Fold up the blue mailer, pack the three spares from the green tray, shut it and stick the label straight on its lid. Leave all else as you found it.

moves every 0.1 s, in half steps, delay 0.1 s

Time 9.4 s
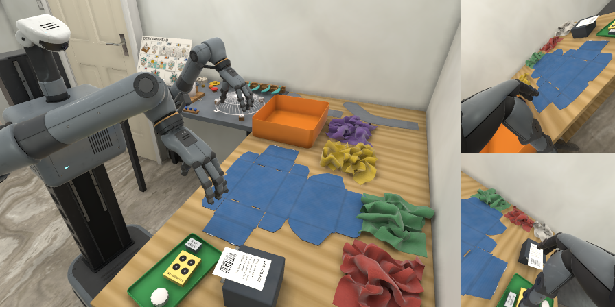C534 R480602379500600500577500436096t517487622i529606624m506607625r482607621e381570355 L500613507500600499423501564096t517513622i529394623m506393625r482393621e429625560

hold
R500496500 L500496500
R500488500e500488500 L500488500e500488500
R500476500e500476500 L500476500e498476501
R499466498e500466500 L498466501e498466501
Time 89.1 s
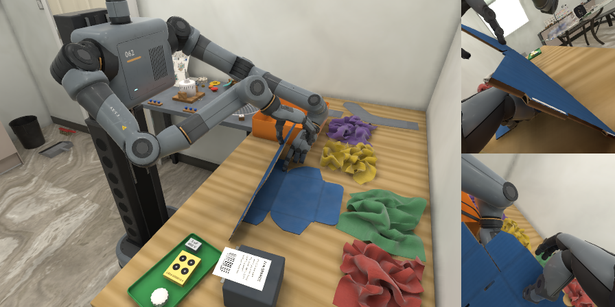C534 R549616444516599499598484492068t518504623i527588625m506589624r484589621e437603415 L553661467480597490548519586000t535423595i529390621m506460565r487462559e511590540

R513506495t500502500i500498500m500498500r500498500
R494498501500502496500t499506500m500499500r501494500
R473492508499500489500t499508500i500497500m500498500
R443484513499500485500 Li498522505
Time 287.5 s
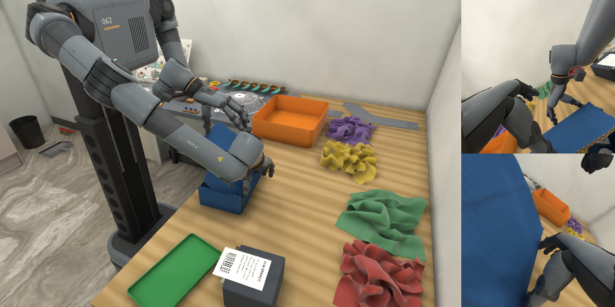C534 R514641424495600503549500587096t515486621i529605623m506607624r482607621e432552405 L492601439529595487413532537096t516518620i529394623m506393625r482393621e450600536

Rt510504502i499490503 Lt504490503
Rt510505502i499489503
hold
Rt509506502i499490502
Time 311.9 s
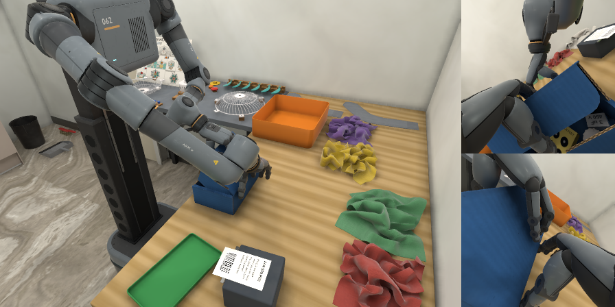C534 R511643423494600504550500586096t517487622i528596626m506607624r482607621e430552403 L490632439524597489412526540094t517508623i529398625m506396625r482397621e463597545

Ri500504498
Ri500503499
Ri500501500
Ri500499501
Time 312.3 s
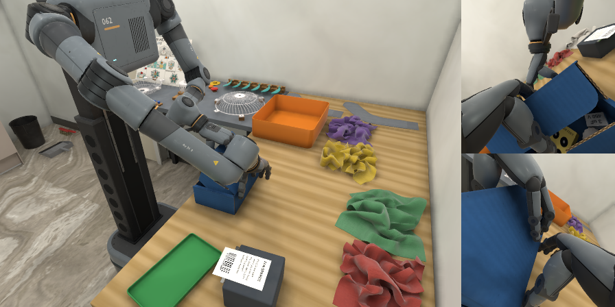C534 R511643423494600504550500586096t517487622i528599625m506607624r482607621e430552403 L490633439524597489412526540094t517508623i529398625m506396625r482397621e463597545

R498500501i500498501 L500500500501500502500t500496501i500499500m500501500r500501500
Ri500499500 L504500498504502507500
L505498497508504514500i500501500m500502500r500501500
Ri500500499 L505496497509504520500t500496501i500501500r500501500
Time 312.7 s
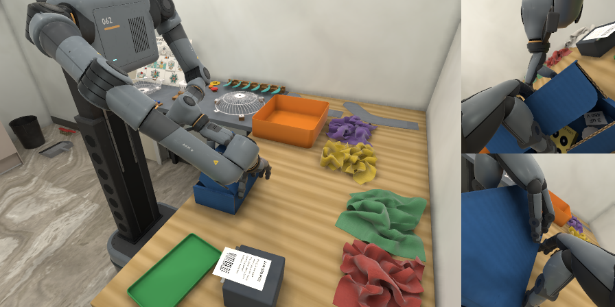C534 R511643424494600504550500586096t517487622i528599625m506607624r482607621e430552403 L491633438520598491411522541094t517507623i529398625m506397625r482398621e464597544

Ri500499500 L507496496509504520500t500496501i500501500r500501500
Ri500498501 L507498496509506520500
Ri500497501 L505500497509504520500
L504502498508502514500m500501500
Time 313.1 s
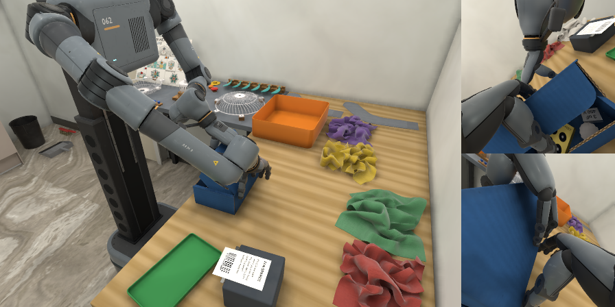C534 R511643423494600504550500586096t517487622i528599625m506607624r482607621e430552403 L491632438505600497411506545093t518507623i529398624m506398624r483398621e465596542

Ri500499500 L500508500505502509500i500502500
Ri500499500 L499514503i500503501
Ri500498500 L497518504
Ri500498501 L497520504t499501499i500499500m500496501r499494500
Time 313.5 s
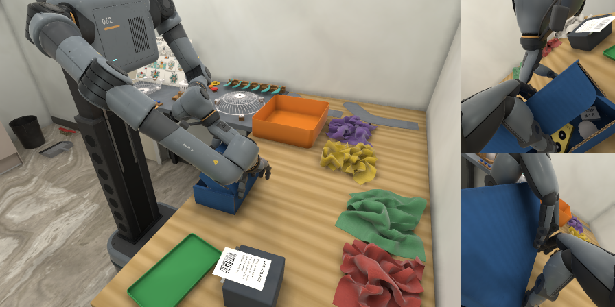C534 R511643424494600504550500586096t517487622i528598625m506607624r482607621e430552403 L492632438501600499411502546094t518507623i529396624m506397624r482398621e465595540

Ri500497501 L496522505i500499500m500496501
L494522506i500499500m500497501r500495500
Ri500499500 L492518507t499499500m500499501r500499500
L492518507506500506500m500501501e504498503
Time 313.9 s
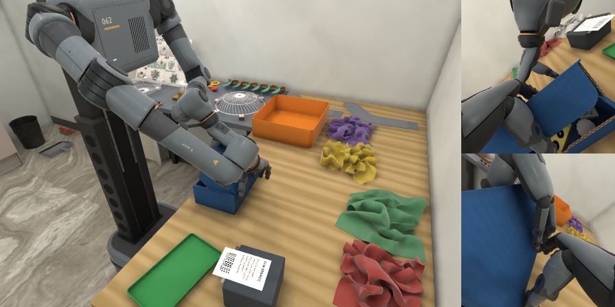C534 R511643424494600504550500586096t517487622i528597626m506607624r482607621e430552403 L491634438502600498411502546096t518509622i529391622m506390624r482392621e465596541

L490520508i500504502m500503502r500501500
L490522508i499506502m500505502r500502500
L490524508i499507503m500507502r500503500
L490526508503502505500i499509504m500509502r500504501
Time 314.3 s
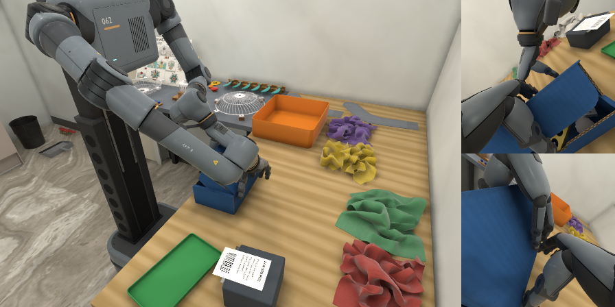C534 R511643424494600504550500586096t517487622i528597626m506607624r482607621e430552403 L490634439503600499411503546096t517509622i530389621m506387624r482390620e465596542

L490528508503502505500i499510504m500510502r500505501
L490530508503500505500i499512504m500511503
L488530507503500505500i499512505m500512503r501505502
L489530508i499513505m500513503r501505502
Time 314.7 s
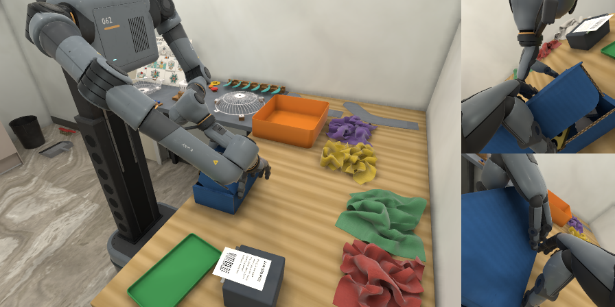C534 R511643424494600504550500586096t517487622i528597626m506607624r482607621e430552403 L489635439506600496412507546096t517510622i530389621m506388623r482391620e464596543

Ri500499500 Li498514505m500514503r501506502
Li499514505m500514503
Ri500499500 Lt500497501m500515503
Ri500498501 Li498515505
Lt500497501i498516505m500516503
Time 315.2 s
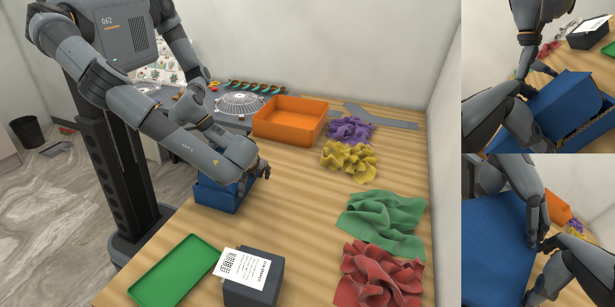C534 R511643424494600504550500587096t517487622i528597625m506607624r482607621e430552403 L489636439507600496412508546096t517510622i529391622m506389624r482393621e464596544

Lr500505502
Ri500500499 Li498516505m500517502
Ri500502499 Lt500497501i498517505m500517502
Ri500503499 Lm500518502
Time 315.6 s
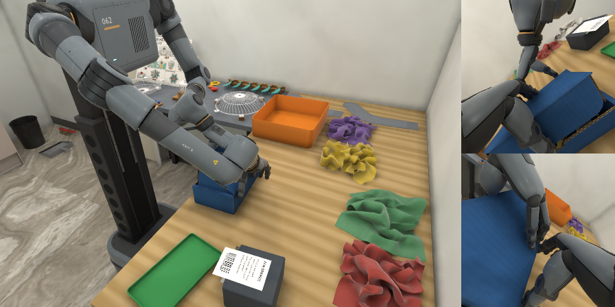C534 R511643424494600504550500587096t517487622i528595626m506607624r482607621e430552403 L489636439507600495412509546096t517511622i529392623m506390624r482393621e464596544

Ri500501500 Lt500497500i498517505
Ri501505499 Lm500518502r500503501
Ri501507498 Li498518505
Ri501508498 Lm500519502
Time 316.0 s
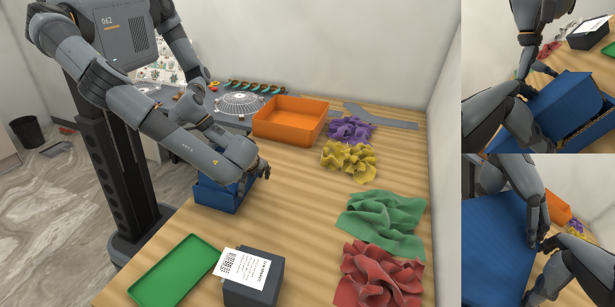C534 R511643424494600504550500587096t517487622i528598625m506607624r482607621e430552403 L489636439507600495412509546096t517510622i529392623m506391624r482394622e464596544

hold
Li498519505m500519502r500503500
Lm500520502
Lr500502500
Li498519505m500520502
Li498520505m500520502
Lm500521502r500501500
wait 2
Lr500500501
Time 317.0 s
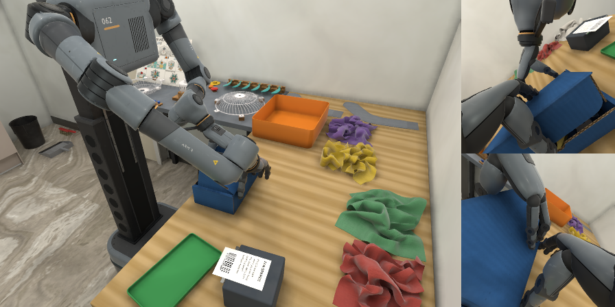C534 R511643424494600504550500587096t517487622i529606623m506607624r482607621e430552403 L489636439508600495412509546096t518510621i529393623m506392624r482394621e464596544

Li498521505m500522502
hold
hold
Lr500499500
Li498521505m500522502
Lm500523502
Li498522505
hold
hold
hold
Lm500524502
Li498522505r500500499
Li498523505
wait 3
Lm500524502
Lm500525502
hold
hold
Lt499498500
L492526507i498523505
hold
Lm500525502
Lt499498501
Li498524505
Lt499498501
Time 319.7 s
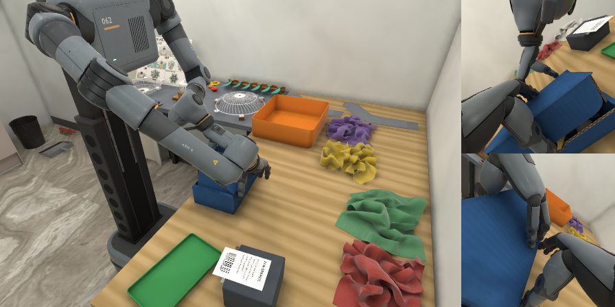C534 R511643424494600504550500587096t517487622i529606623m506607624r482607621e430552403 L489635439508600495412509546096t517510621i529394623m506392624r482393621e464596544

Lm500526502
hold
hold
hold
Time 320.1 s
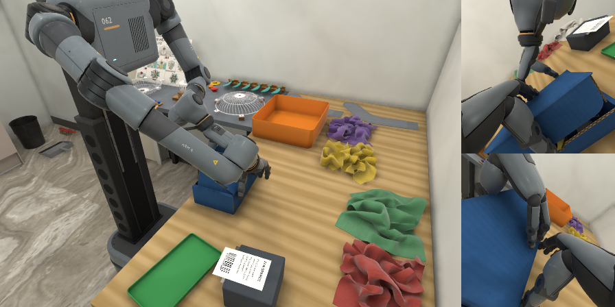C534 R511643424494600504550500587096t517487622i529606623m506607624r482607621e430552403 L489635439508600495412509546096t517511622i529394623m506392625r482393621e464596544

hold
hold
hold
hold
Lm500526501
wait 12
Lm500527500
hold
hold
hold
hold
hold
hold
hold
hold
hold
Lm500526501
hold
hold
hold
hold
hold
hold
hold
hold
hold
hold
Li498523505
hold
hold
hold
hold
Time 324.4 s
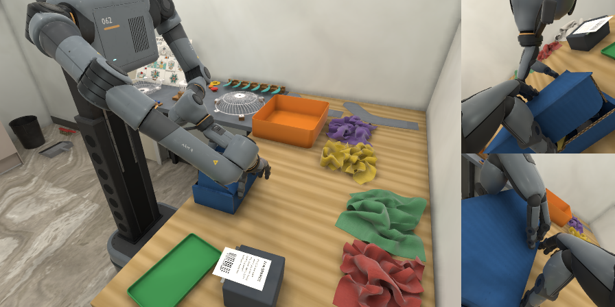C534 R511643424494600504550500587096t517487622i529606623m506607624r482607621e430552403 L489635439508600495412509546096t517510622i529394624m506393624r482393621e464596544

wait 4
Li498522505
hold
hold
L494516506505498504500
L495506503501496497500m500525501
L498500501500496491500
L501494502499498489500t499494502i498518503m500520499r500505500
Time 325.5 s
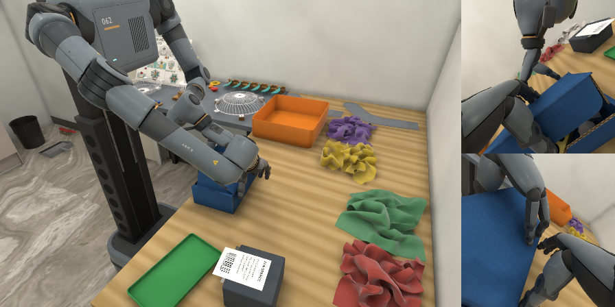C534 R511643424494600504550500587096t517487622i529606623m506607624r482607621e430552403 L489634439513599493412515545090t517510622i528403626m506404626r482393621e464597544

L497494504496498489500t500495501i499512502m500513499r500504500
L491494505494498485500t499491503i499507500m500509498r501506500
L489496506493500483500t499493501i500501500m500501499r500501500
L489496506492502486500t499491503i500502498m500499499r500505500
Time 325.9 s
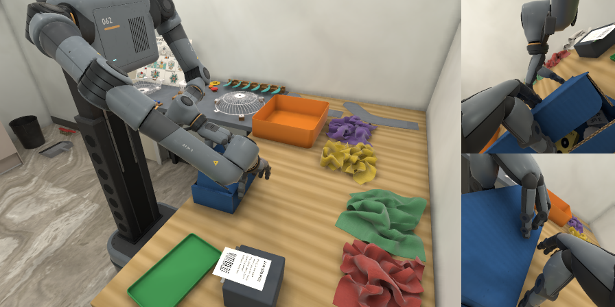C534 R511643423494600504550500587096t517487622i529606623m506607624r482607621e430552403 L489632439525596489414528542075t517508623i527415628m506418625r482398621e463597546

L490500503495502491500t500492502i500497497m500490500
L494502501t500495502i501488498m500502500
L495506503t501494501i501487499r501506500
L495504503t501494500i501490499r501511500
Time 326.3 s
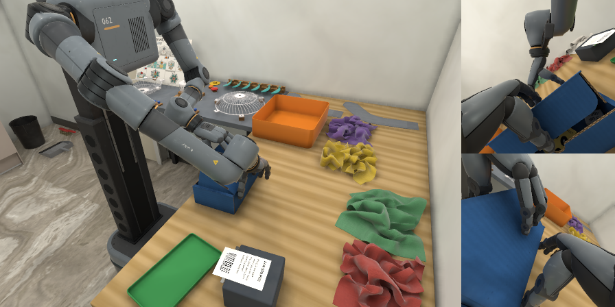C534 R511643424494600504550500587096t517487622i529606623m506607624r482607621e430552403 L487632440530594486416533542076t516503625i528408627m506415624r483402621e463597548

L495504503
L495504503501500502500
L495506503502500504500t500497500m500506499
L495506503502498504500
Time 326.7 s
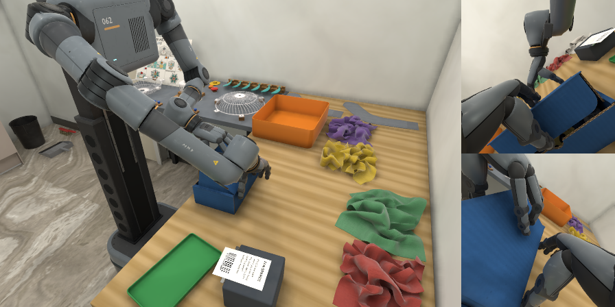C534 R511643424494600504550500587096t517487622i529606623m506607624r482607621e430552403 L486632440530594486416533542074t517501624i528406627m506414625r484413621e462597548

L495508503503498505500
L496510502504500507500t501496501m500505500
L496510502502500508500
L496510502502500508500m500505500
